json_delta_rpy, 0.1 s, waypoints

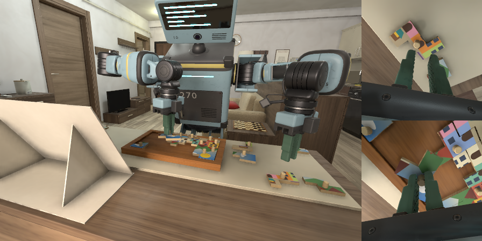R 485 -34 95, -1 -2 -100, -91 41 1, 11. L 556 337 87, 0 -1 -100, -71 70 -1, 21. Base. Camera 1049 166 296, -93 -26 -26, -27 96 2

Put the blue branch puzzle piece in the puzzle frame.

{"right": {"position": {"x": 12.0, "y": 64.3, "z": -7.7}, "rotation": {"roll": 0.5, "pitch": -0.3, "yaw": -20.2}, "grip": 0.00}, "left": {"position": {"x": 15.4, "y": 70.8, "z": -8.5}, "rotation": {"roll": 0.2, "pitch": -0.2, "yaw": -19.7}}, "base": {"forward": 0.2, "left": 0.3, "turn_left": 0.0}}
